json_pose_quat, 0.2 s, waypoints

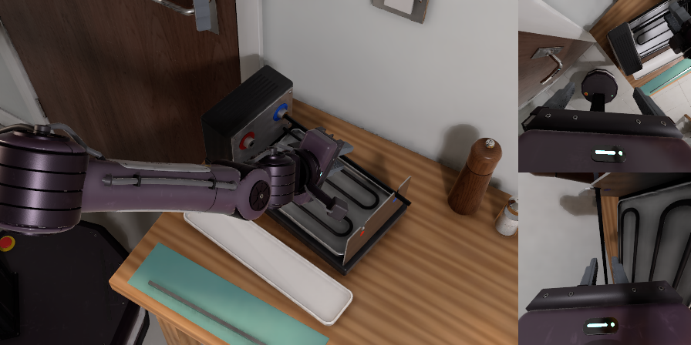R 695 -226 108, 68 45 -58, -49 -32 -81, 26. L 512 -31 327, 0 0 -100, 0 -100 0, 110. Camera 438 -807 992, 11 55 -83, 97 -23 -2
{"right": {"position": [0.695, -0.226, 0.108], "rotation": [0.402, -0.783, 0.421, -0.217], "gripper": 0.026}, "left": {"position": [0.512, -0.031, 0.327], "rotation": [0.001, -1.000, 0.000, 0.001], "gripper": 0.110}}

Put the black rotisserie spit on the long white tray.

{"right": {"gripper": 0.000}, "left": {"rotation": [0.001, -1.000, 0.000, 0.000]}}
